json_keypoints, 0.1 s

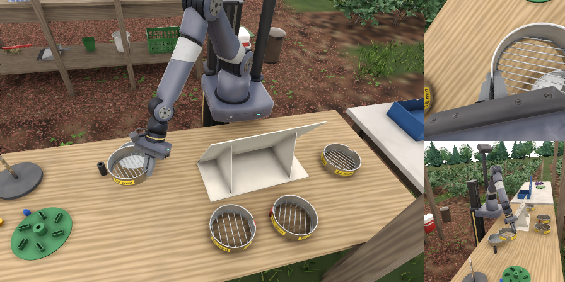R 429 -405 118, 40 -31 -86, -62 -79 0, 5. Base. Camera 994 -352 835, -67 20 -72, 23 97 5
{"arm": {"points": [381.0, -368.2, 221.7, 436.7, -395.6, 118.2, 421.3, -415.1, 118.1]}, "base": [0.0, 0.0, 0.000]}

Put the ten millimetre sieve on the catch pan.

{"arm": {"points": [366.5, -368.1, 222.0, 422.5, -393.7, 118.5, 411.5, -410.4, 118.6]}, "base": [0.0, 0.2, 0.000]}
